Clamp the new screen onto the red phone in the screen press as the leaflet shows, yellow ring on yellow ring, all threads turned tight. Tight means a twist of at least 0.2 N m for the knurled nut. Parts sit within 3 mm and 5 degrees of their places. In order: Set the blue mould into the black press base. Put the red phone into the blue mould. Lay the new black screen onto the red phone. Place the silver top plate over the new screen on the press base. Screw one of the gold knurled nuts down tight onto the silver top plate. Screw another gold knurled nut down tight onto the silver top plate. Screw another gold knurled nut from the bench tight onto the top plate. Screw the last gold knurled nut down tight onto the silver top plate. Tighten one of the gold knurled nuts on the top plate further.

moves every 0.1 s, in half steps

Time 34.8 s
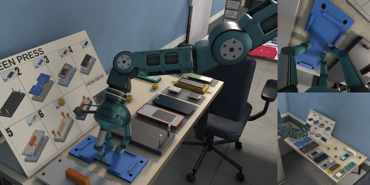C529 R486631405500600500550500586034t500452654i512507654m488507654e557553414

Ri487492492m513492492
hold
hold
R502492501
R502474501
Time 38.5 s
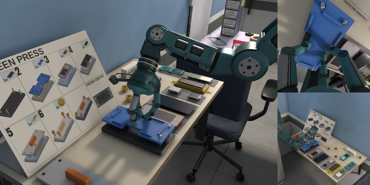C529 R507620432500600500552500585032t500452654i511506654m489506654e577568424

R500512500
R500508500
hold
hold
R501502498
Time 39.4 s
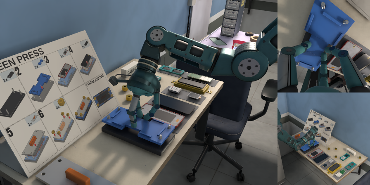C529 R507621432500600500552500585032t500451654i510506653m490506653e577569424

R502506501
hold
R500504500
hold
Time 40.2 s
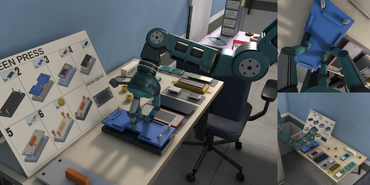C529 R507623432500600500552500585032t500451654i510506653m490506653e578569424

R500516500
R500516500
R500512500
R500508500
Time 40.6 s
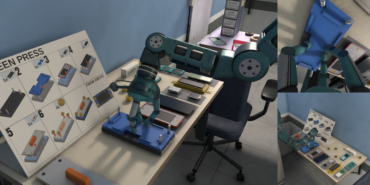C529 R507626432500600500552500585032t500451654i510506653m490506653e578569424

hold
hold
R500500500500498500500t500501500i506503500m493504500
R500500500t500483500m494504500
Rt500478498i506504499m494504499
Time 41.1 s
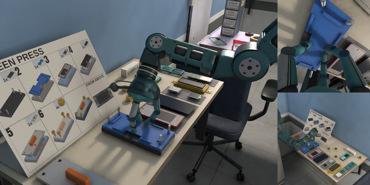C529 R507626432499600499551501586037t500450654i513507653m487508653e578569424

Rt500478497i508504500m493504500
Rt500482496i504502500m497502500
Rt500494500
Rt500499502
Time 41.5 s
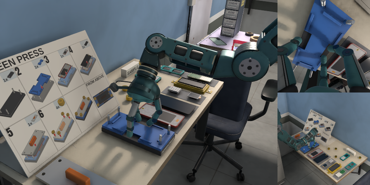C529 R507626432500600500551501586063t500424651i519511653m481511653e578569424

Rt500501503
Rt500498502
Rt500495500
Rt500493499
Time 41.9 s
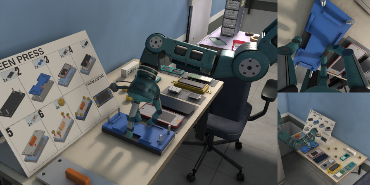C529 R507626432500600500551501586063t500424654i519511653m481511653e578569424

Rt500492499
hold
R502496501
R503490503
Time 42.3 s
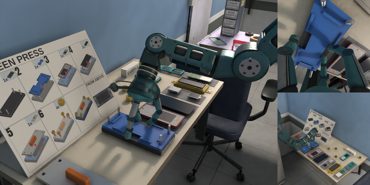C529 R507626432500600500551501586069t500415653i519511653m481511653e578569424

R505468505
R507446510
R529440537
R551454569
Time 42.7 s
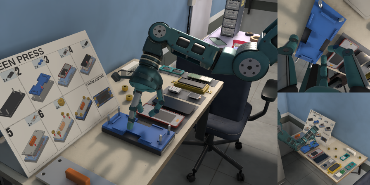C529 R509617435499600500551501586069t500415653i519511653m481511653e579569425

R568476590501502498500
R571492595
R562506582
R549514564
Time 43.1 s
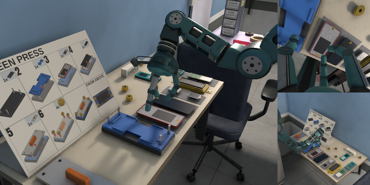C529 R523614454499600500552501585069t500415653i519511653m481511653e585571432

R529522537
R514522518
R505514505
hold
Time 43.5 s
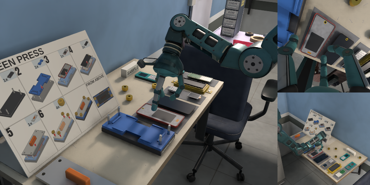C529 R527618459500600500552500585069t500415653i519511653m481511653e588571434

hold
R500500500
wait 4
R501522502t500499499
R501546504
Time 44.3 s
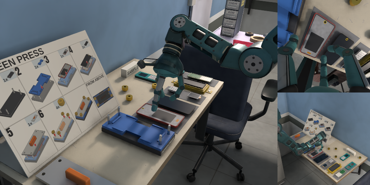C529 R527618459500600500552500585069t500415653i519511653m481511653e588571433

R501558502
R500552500
R499538498
R499522498
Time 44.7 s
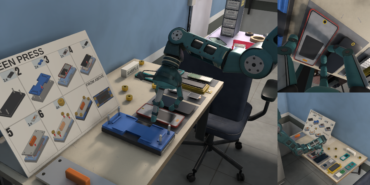C529 R528630459500600500552500585070t500414652i519511653m481511653e588571433

R499508498
hold
hold
hold
Rt500509502i498499500m501499500
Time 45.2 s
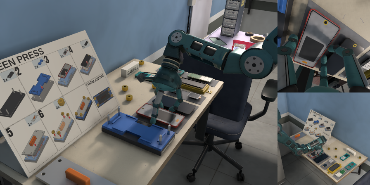C529 R527631459500600500552500585069t500415652i519511653m481511653e588571433

Rt500512503
Rt500512503
Rt500513502
Rt500516503i498499499m502499499
Rt500519503i497498498m503498498
Rt500522503i496498497m505497497
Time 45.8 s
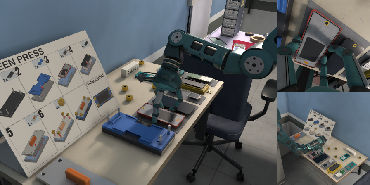C529 R527631459500600500552500585063t500424654i519511653m481511653e588571433

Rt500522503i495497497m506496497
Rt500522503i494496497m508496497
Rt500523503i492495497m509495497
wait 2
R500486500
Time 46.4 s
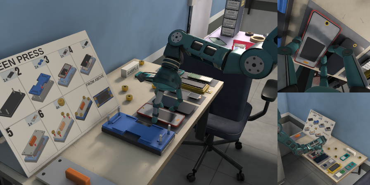C529 R527631459500600500552500585062t500425654i518511653m482510653e588571433

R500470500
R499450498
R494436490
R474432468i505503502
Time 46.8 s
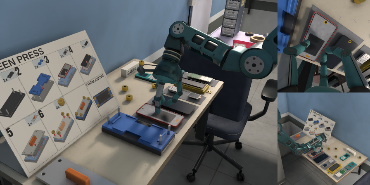C529 R527622458500600500552500585036t500447657i511507650m489506650e588571433

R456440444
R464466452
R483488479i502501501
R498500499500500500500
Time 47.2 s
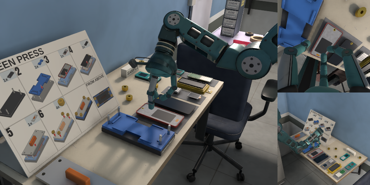C529 R521614450500600500552500585039t500448657i517510652m490506650e584570431

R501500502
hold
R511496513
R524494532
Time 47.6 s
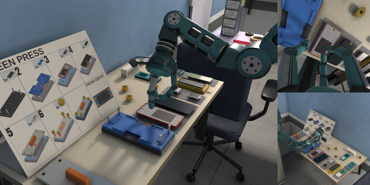C529 R521613451500600500552500586039t500448657i517510652m490506650e584570431

R532502542
R530518540
R522524527
R511524513500502500500
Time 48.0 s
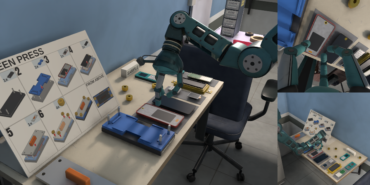C529 R527616459500600500552500586039t500448657i517510652m490506650e587571434

R501516502
hold
hold
hold
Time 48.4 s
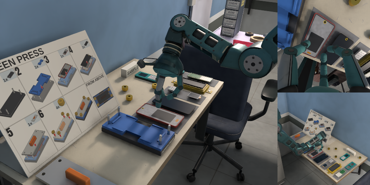C529 R527618459500600500553500585039t500448657i517510652m490506650e588571434

Rt500503499i502501500m498501503
Rt500485496m491505503
Rt500476497
Rt500479498
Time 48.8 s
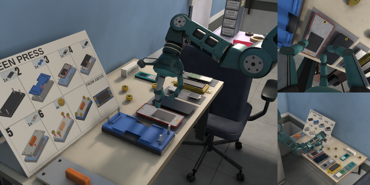C529 R527618459500600500553500585053t500436655i519511652m484509653e588571433

Rt500488499
Rt500490499
Rt500491499
Rt500492499
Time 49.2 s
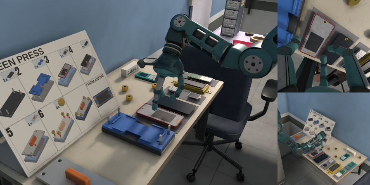C529 R527618459500600500552500585066t500419653i519511652m481511653e588571433

Rt500496499
hold
hold
R501524502t500498499
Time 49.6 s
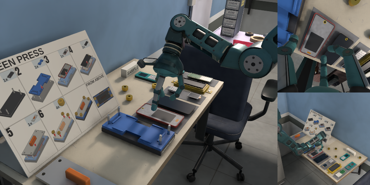C529 R527618459500600500552500585069t500415652i519511652m481511653e588571433

R501546502
R501556502
R500552500
R499538498500498500500
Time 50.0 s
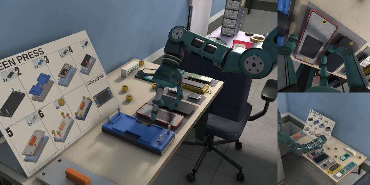C529 R528629459500600500552500585070t500414651i519511652m481511653e588571433

R499522496
R499508498500500500500
hold
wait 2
Rt500510503i498499500m502499500
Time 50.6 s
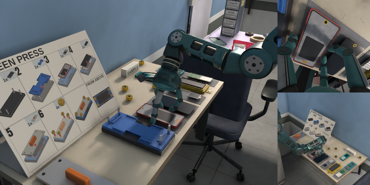C529 R527631459500600500552500585070t500414651i519511652m481511653e588571433

Rt500513504
Rt500512503
Rt500511502
Rt500512502i498499500m502499499
Rt500514502i497498499m503498498
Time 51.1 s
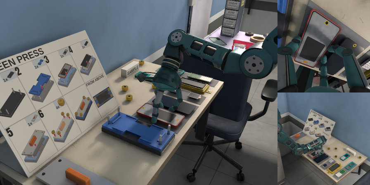C529 R527631459500600500552500585063t500424654i518511653m482511653e588571433

Rt500517502i496498498m504498497
Rt500518503i495497498m505497497
Ri494496497
Ri493496497m507496497
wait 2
R500486500
R500470500
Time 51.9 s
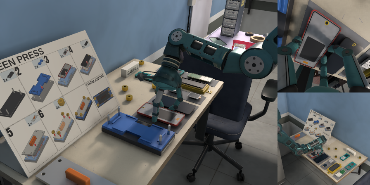C529 R527629459500600500552500585062t500425654i518510653m482510652e588571433

R498450499
R492436492
R474430468
R455438439
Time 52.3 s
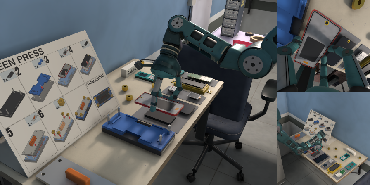C529 R524617455500600500552500585062t500425654i518510653m482510652e587571433

R440462419500498500500
R433486413
R441500421
R453504439
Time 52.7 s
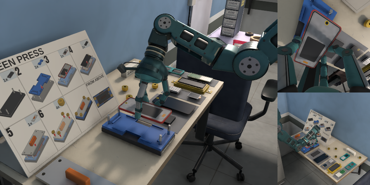C529 R511614438501600500551499586062t500425654i518510653m482510652e580569427

R468508460
R482510476
R493506490
hold
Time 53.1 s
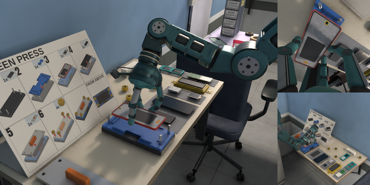C529 R508616434500600500551500586062t500425654i518510653m482510652e577568425

hold
hold
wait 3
R501516498499500502500
R499534498499500504500
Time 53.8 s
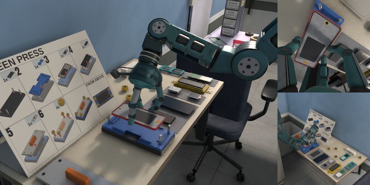C529 R508616434500600500551500586062t500425654i518510653m482510652e578568424

R501542498
R500536500
R500528500
R500522500
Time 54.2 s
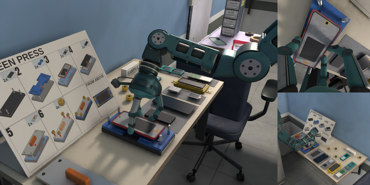C529 R508624434499600500552501586062t500425654i518510653m482510652e579569424

R500514500
R500510500
R501506502
hold
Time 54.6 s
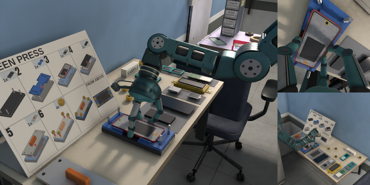C529 R508627434498600500551501586062t500425654i518510653m482510652e579569424

R503500503
hold
hold
Rt500494499i501501500m498501501
Rt500496500i502501500
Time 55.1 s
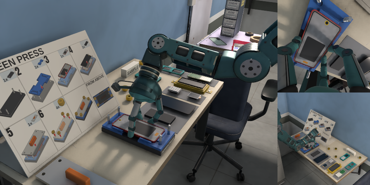C529 R508627434498600500552501586062t500423654i518510653m482510652e579569424

Ri503502499m497502500
Rt500497500
Rt500495499i501500500m500500499
Rt500494499i499499501
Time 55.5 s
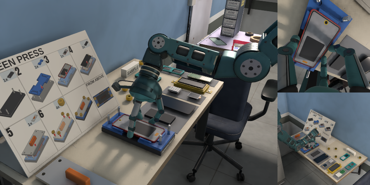C529 R508627434498600500552501586069t500418653i520512652m480512652e579569424

Rt500494498m501499500
Rt500493497i498499500
Rt500493497
Rt500498499
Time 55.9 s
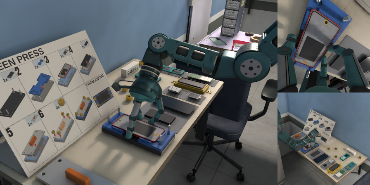C529 R508627434498600500551501586074t500409650i519511653m481511652e579569424

Rt500501501
hold
Rt500503501
R499496502
R501488502
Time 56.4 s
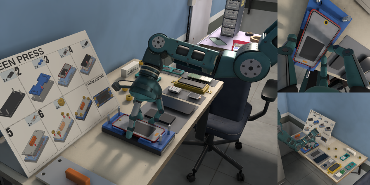C529 R508626434498600500551501586071t500412651i519511652m481511652e579569424

R503464505
R509442513t500501500
R532438542
R558452575501502498500
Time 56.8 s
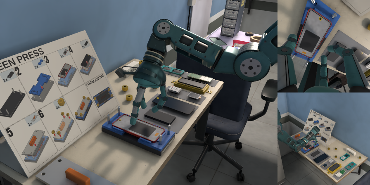C529 R512616440498600500552501586071t500413651i518511652m481511652e580569426

R577474596
R583492604499502498500
R582502606499504498500
R575502602501504498500
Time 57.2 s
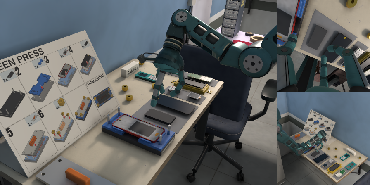C529 R527614459499600499553501585071t500413651i518511652m481511652e587571434

R564506589
R552514573502502499500
R535520545
R521522521501500498500t500501500
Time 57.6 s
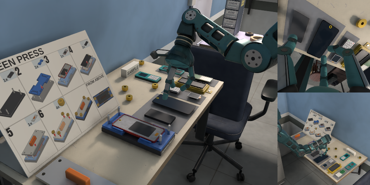C529 R538616474499600500555501584071t500413651i518511652m481511652e592570440

R509514505
R502506501
hold
hold
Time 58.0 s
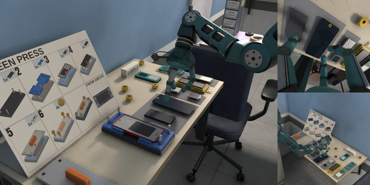C529 R539618474500600500554500584070t500414651i518511652m481511652e592570440

R500520500t500512503i517510501m484510501
R500542500t500528502i530517500m471517500
R501552498t500523501i532519500m468518500
R498546499t500512498i523513499m477513499
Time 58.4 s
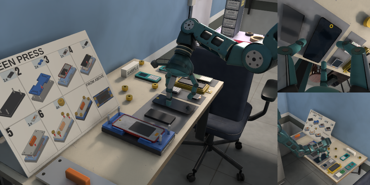C529 R539626474500600500554500584096t500438654i546527653m454527653e592570440

R500534500
R500520500
R500510500
hold
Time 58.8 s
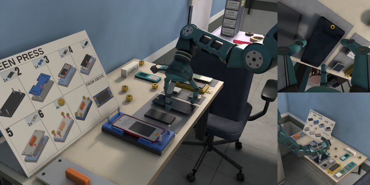C529 R539630474500600500554500584107t500438652i553531653m447531653e592570440

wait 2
Rt500508500i496498500m505497500
Rt500514500i491495500m510494500
Rt500513500i490494500m510494500
Rt500507500i490494500m510494500
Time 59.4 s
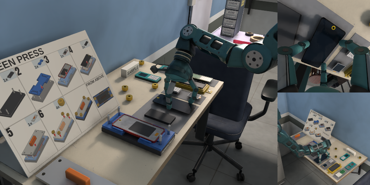C529 R539630474500600500554500584092t500447652i548527653m453527652e592570440

Rt500493500i490494500m510494500
Rt500498500i495497500m505497500
Rt500504500i491495499m509495499
Rt500509500i493496499m507496499
